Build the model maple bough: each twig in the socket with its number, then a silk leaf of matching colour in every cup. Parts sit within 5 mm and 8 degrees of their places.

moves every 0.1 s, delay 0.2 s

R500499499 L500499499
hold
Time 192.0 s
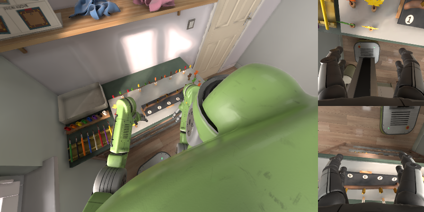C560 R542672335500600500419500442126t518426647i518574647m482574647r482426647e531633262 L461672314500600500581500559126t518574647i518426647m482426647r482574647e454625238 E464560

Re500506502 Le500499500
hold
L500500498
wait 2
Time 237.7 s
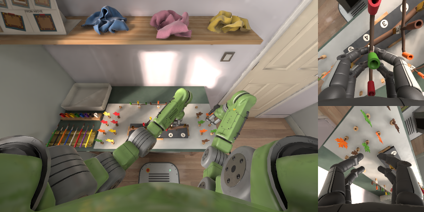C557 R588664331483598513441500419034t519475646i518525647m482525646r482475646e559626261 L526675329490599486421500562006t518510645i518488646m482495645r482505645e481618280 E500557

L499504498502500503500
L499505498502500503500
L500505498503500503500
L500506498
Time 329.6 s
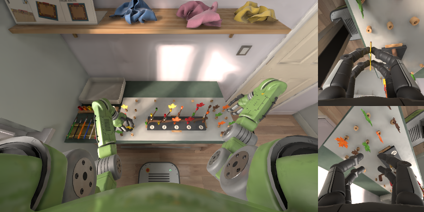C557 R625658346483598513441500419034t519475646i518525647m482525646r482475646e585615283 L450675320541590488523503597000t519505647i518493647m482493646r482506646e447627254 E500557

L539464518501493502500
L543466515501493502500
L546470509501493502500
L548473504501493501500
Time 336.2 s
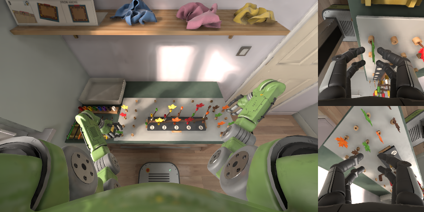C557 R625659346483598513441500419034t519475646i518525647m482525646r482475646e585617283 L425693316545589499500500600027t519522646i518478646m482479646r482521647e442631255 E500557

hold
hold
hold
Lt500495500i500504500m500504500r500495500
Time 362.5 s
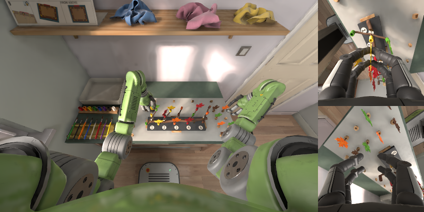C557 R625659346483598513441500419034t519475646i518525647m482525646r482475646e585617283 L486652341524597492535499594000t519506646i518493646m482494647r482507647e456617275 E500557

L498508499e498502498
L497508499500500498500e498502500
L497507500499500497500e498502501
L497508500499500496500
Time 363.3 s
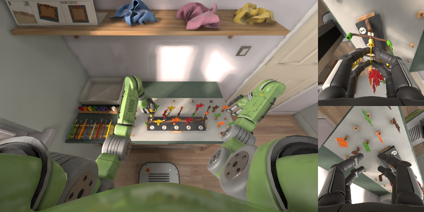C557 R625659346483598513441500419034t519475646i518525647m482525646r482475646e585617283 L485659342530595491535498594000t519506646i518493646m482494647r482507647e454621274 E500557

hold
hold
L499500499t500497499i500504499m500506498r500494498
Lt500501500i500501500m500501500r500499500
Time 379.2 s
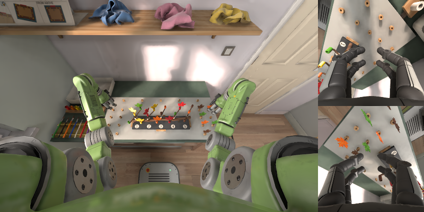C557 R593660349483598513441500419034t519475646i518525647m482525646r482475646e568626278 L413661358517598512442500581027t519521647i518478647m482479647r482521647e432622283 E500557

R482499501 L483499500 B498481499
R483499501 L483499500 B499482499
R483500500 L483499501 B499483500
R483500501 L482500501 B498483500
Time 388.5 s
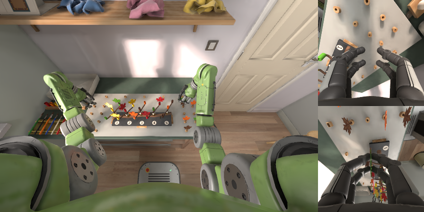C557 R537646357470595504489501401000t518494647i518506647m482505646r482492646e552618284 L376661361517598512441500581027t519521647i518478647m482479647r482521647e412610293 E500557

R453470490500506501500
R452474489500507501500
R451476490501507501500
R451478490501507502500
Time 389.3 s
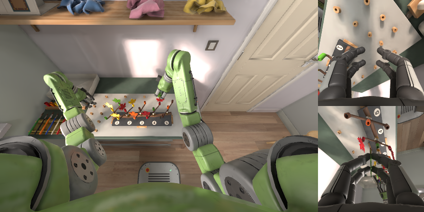C557 R497623350470595511470501405000t518494647i518506647m482505646r482492646e537607282 L376661361517598512441500581027t519521647i518478647m482479647r482521647e413610293 E500557

R447489488500507502500
R447492489500507502500
R446493489501507502500
R446496488501507502500
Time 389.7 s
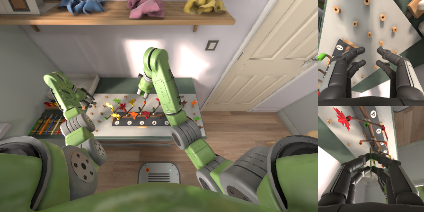C557 R475618346470594514460501408000t518494647i518506647m482505646r482492646e525606284 L376661361517598512441500581027t519521647i518478647m482479647r482521647e413610293 E500557

R447498488501507502500
R447501488501507502500m500492497
R447504489501506502500
R447508489501506502500
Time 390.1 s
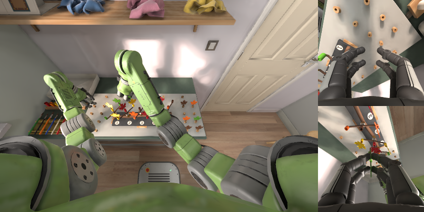C557 R452616342470594518451501413000t518494647i518506647m482505646r482492646e511607286 L376661361517598512441500581027t519521647i518478647m482479647r482521647e413610293 E500557

R448512489501506502500
R450517489501505503500
R452523490501505503500
R458530491501505502500
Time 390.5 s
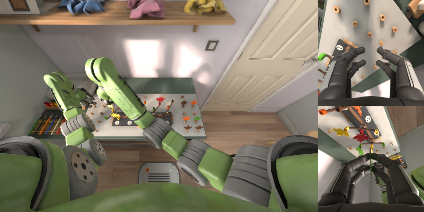C557 R430619337471593521443501418000t518494647i518506647m482505647r482492646e498606285 L376661361517598512441500581027t519521647i518478647m482479647r482521647e413610293 E500557

R465537493501504502500
R475540495501503502500
R486538497501502502500
R494531498500502502500
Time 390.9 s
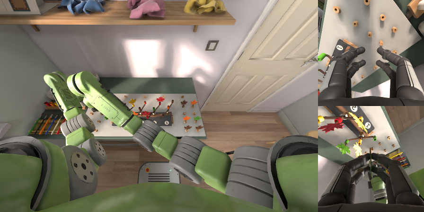C557 R411631334471593524438501422000t518494647i518506647m482505647r482492646e490605281 L377661361517598512441500581027t519521647i518478647m482479647r482521647e413610293 E500557

R499524499
R502514500
R503507500
hold
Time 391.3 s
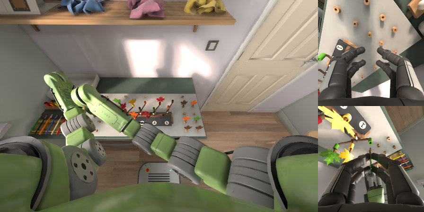C557 R406644333470592525435499424000t518494647i518506647m482505647r482492646e490608280 L377661361517598512441500581027t519521647i518478647m482479647r482521647e413610293 E500557

Rt500509496i500486493r500507497
hold
R501501499
R500505499499500500500
R501509499
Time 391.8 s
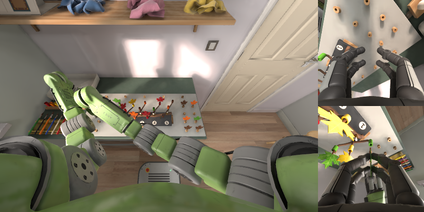C557 R407646334470592525436499424000t518494647i518506647m482505647r482492646e490609279 L377661361517598512441500581027t519521647i518478647m482479647r482521647e413610293 E500557

R502509499500500501500
R502508498
R502507497502500502500
R503507497502500503500
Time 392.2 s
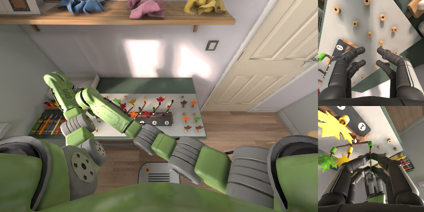C557 R406650334469592524436499424000t518494647i518506647m482505647r482492646e491610279 L377661361517598512441500581027t519521647i518478647m482479647r482521647e413610293 E500557

R503508497503500503500
R503507498502500502500
R502506498502500502500
R502504499
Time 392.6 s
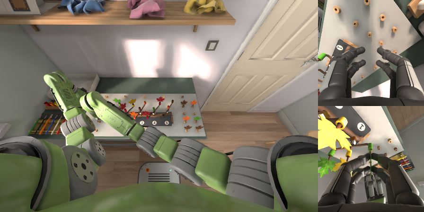C557 R407653333466590527436499424000t518494647i518506647m482505647r482492646e493614278 L377661361517598512441500581027t519521647i518478647m482479647r482521647e413610293 E500557

hold
hold
Rt500507497i500489495m500494498r500505498
Rt500503499i500496498m500498499r500502499
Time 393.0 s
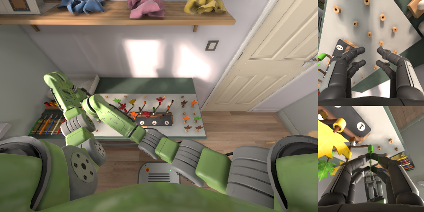C557 R407655333465589528436499424000t518494647i518506647m482505647r482492646e494616277 L376661361517598512441500581027t519521647i518478647m482479647r482521647e413610293 E500557

Rt500499500i500501500m500501500r500499500
Rt500499500i500501500m500501500r500499500
Rt500498500i500501500m500502500r500498500
Rt500498500i500502500m500502500r500498500
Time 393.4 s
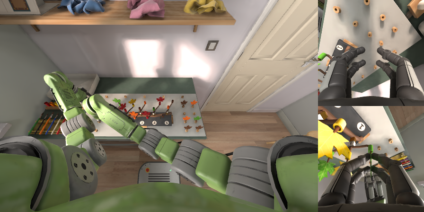C557 R407655333465589528436499424000t518493647i518508647m482507647r482491647e494616277 L376661361517598512441500581027t519521647i518478647m482479647r482521647e413610293 E500557

Rt500495500i500506500m500506500r500495500
Rt500490500i500511500m500511500r500490500
Rt500488500i500512500m500513500r500488500
Rr500492500
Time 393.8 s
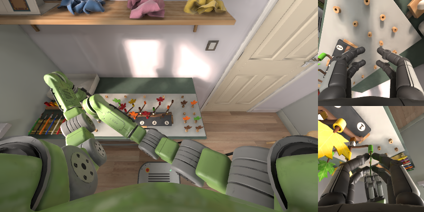C557 R407655333465589528436499424006t518489647i518511647m482510647r482488647e494616277 L376661361517598512441500581027t519521647i518478647m482479647r482521647e413610293 E500557

hold
hold
R501498499i500501499
R501492499
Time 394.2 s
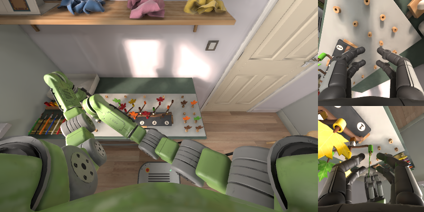C557 R407655333465589528436499424027t518478647i518521647m482521647r482478647e494616277 L376661361517598512441500581027t519521647i518478647m482479647r482521647e413610293 E500557

R501483499
R503470499500499500500
R506460499
R516454499500498499500
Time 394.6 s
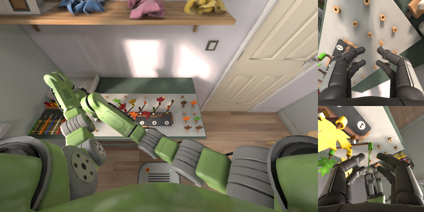C557 R407651333465589528436499423027t518478647i518522646m482522647r482478647e494615277 L377661361517598512441500581027t519521647i518478647m482479647r482521647e413610293 E500557

R528452500500496498500
R541458501500495498500
R550467502500495498500
R555478502499494497500
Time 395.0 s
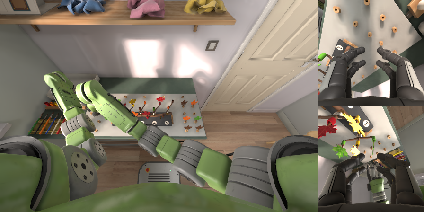C557 R415632333465590527439500421028t518478647i518522646m482522647r482478647e494612279 L377661361517598512441500581027t519521647i518478647m482479647r482521647e413610293 E500557

R558484503499494497500
R560490503499493497500
R560495503499493497500
R561499503499493497500
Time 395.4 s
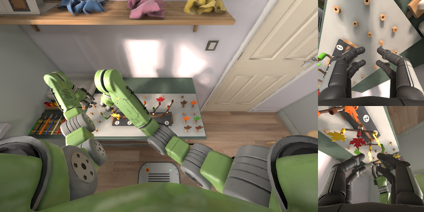C557 R437623334465590524446501416028t518478647i518522646m482522647r482478647e504615281 L376661361517598512441500581027t519521647i518478647m482479647r482521647e413610293 E500557

R561502503499493497500
R561505503499492497500
R561508503499492496500
R561510503499492497500
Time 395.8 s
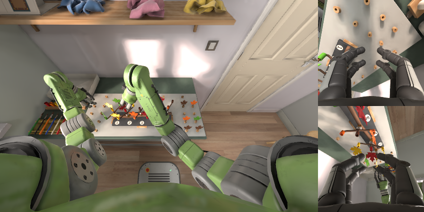C557 R461623336465592519455501411028t518478647i518522646m482522647r482478647e518618280 L376661361517598512441500581027t519521647i518478647m482479647r482521647e413610293 E500557

R560512503499492497500
R560515503499492497500
R559517503499492497500
R558519502499492498500
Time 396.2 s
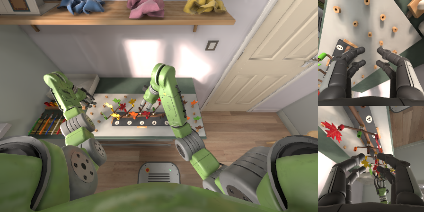C557 R485627337466593515465502406028t518478647i518522646m482522647r482478647e532618275 L376661361517598512441500581027t519521647i518478647m482479647r482521647e413610293 E500557

R558521502499492498500
R556523502500492498500
R555525503500492497500
R553527502499492498500
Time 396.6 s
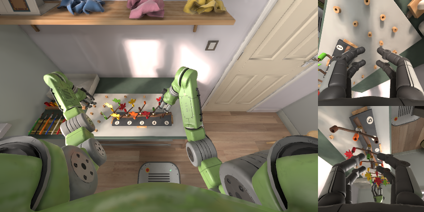C557 R509635339466594510477502403028t518478647i518522646m482522647r482478647e543618270 L376661361517598512441500581027t519521647i518478647m482479647r482521647e412610293 E500557

R552529502499493498500
R550532502500494498500
R548536502500494498500
R544541502499494499500
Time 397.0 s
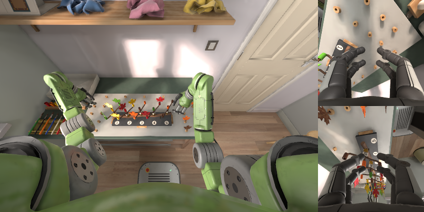C557 R530647340468594505487501401028t518478647i518522646m482522647r482478647e549619266 L376661361517598512441500581027t519521647i518478647m482479647r482521647e412610293 E500557

R539544502500494499500
R532547501500495499500
R524549500500496499500
R514546500
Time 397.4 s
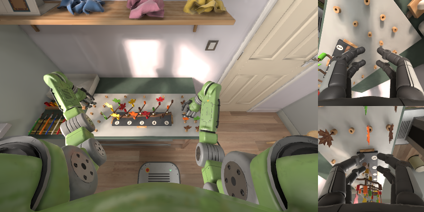C557 R547664341468595501496500400028t518478647i518522646m482522647r482478647e553624266 L376661361517598512441500581027t519521647i518478647m482479647r482521647e412610293 E500557

R506540500501499499500
R502529499
R501520499
R501510499
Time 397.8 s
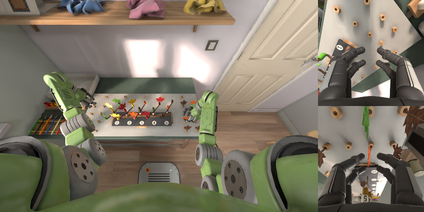C557 R552683341468595500500500400028t518478647i518522646m482522647r482478647e554630266 L376661361517598512441500581027t519521647i518478647m482479647r482521647e412610293 E500557

hold
hold
hold
Rt500506499i500496500m500494499r500505500
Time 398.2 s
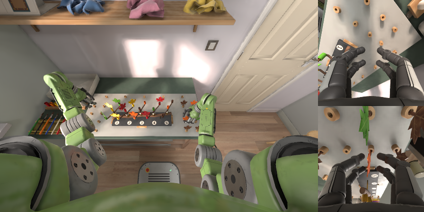C557 R553686341469595501500500400028t518478647i518522646m482522647r482478647e554632266 L376661361517598512441500581027t519521647i518478647m482479647r482521647e412610293 E500557

hold
Rt500506500i500496500m500494500r500505500
Rt500504500i500496500m500495500r500505500
Rt500504500i500496500m500496500r500505500
Rt500505500i500496500m500495500r500505500
